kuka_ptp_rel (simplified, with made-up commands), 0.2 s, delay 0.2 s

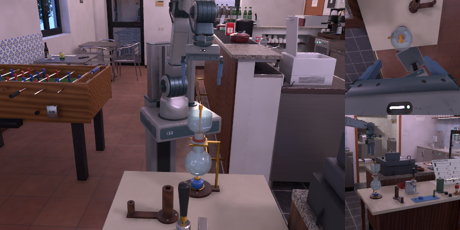R joints -3 9 -15 91 2 80 13, 499 -80 1210, 0 0 -100, -42 -91 0, 110. Torso joints 534. Base. Camera 1400 -547 1449, -87 35 -34, 37 93 1

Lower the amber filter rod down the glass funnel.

PTP_REL {A1 -0.42, A2 -1.55, A3 0.40, A4 1.29, A5 -0.39, A6 0.17, A7 0.86}
